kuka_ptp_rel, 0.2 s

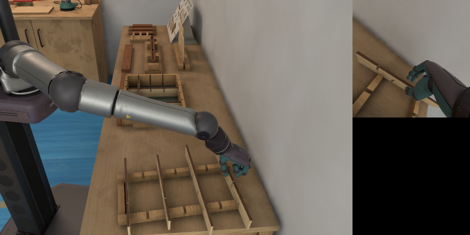R joints 38 86 65 46 -58 40 -19, 779 -132 73, 0 0 -100, 95 31 0, 20, tips 15 29 124, 24 63 126, 6 64 125, -10 40 66, -21 39 59. Torso joints 711. Base. Camera 669 -797 724, -9 82 -57, 99 13 2

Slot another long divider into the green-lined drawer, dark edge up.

PTP_REL {A1 -0.32, A2 1.00, A3 -0.42, A4 -0.57, A5 0.14, A6 -0.79, A7 -0.52}
GRIP(11.0)
SET_thumb({thumb_x 0.1, thumb_y 1.8, thumb_z 0.0})
SET_index({index_x 0.0, index_y -4.3, index_z -0.5})
SET_middle({middle_x 0.0, middle_y -3.2, middle_z 0.0})
